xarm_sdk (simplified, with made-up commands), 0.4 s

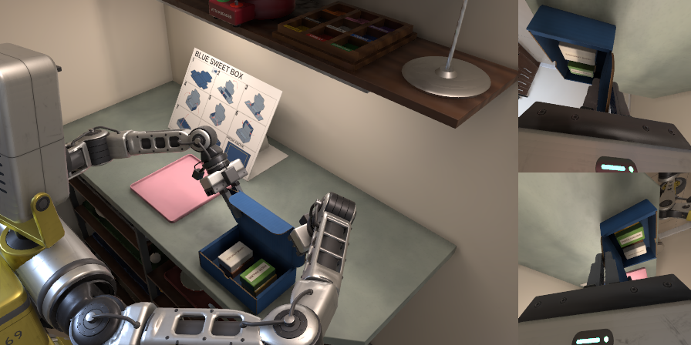R 505 -243 160, 10 41 -91, -97 23 0, 4. L 513 -23 123, 1 -67 -74, 100 1 0, 20. Base. Camera -79 -704 983, 54 56 -63, 72 -69 0
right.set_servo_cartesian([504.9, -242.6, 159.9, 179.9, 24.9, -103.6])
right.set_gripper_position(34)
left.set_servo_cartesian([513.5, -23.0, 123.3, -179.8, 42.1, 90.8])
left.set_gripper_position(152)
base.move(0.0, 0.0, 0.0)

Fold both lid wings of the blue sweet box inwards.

right.set_servo_cartesian([504.8, -243.0, 159.8, 179.8, 25.0, -103.6])
right.set_gripper_position(0)
left.set_servo_cartesian([512.6, -16.6, 128.1, -179.7, 39.6, 90.9])
left.set_gripper_position(151)
base.move(0.0, -0.1, 0.0)
